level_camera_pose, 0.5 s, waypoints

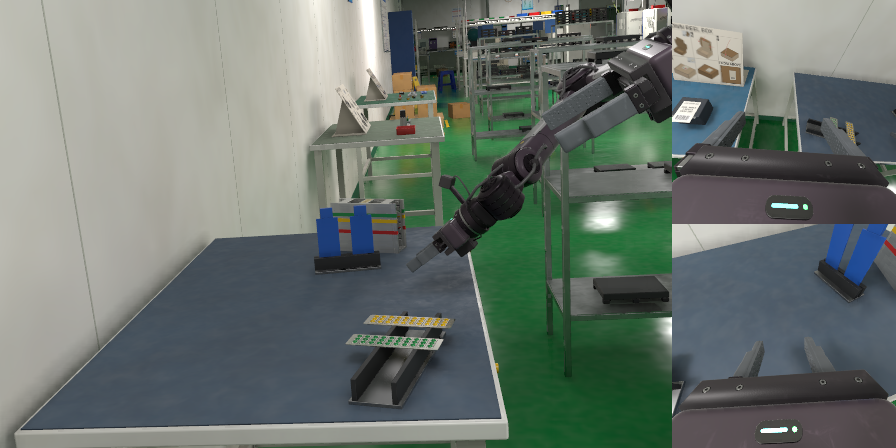R 128 428 1459, -74 60 31, 38 0 92, 58. L 225 102 789, -86 49 16, 15 -6 99, 110. Base. Camera 502, -2 23 97, 100 8 0
R532607615426560531538500592058 L556525447414549516515494599110 B500500500

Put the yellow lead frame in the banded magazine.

R540606564426560529536499593058 L556525447414549517516494599110
